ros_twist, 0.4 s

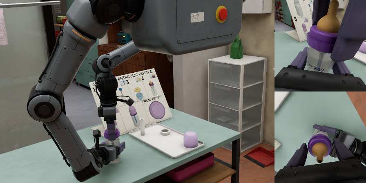R 353 86 131, 0 0 -100, -86 50 0, 76. L 365 70 67, 57 -81 -14, -82 -58 0, 65. Base. Camera -696 661 654, 79 -54 -28, -58 -81 -6

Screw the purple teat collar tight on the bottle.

right_twist: {linear: {x: 0.000, y: 0.000, z: 0.001}, angular: {x: 0.00, y: 0.00, z: 2.09}}
right_gripper: {position: 0.076}
left_twist: {linear: {x: 0.000, y: 0.000, z: 0.000}, angular: {x: 0.00, y: 0.00, z: 0.00}}
left_gripper: {position: 0.055}
cmd_vel: {linear: {x: 0.000, y: 0.000}, angular: {z: 0.000}}
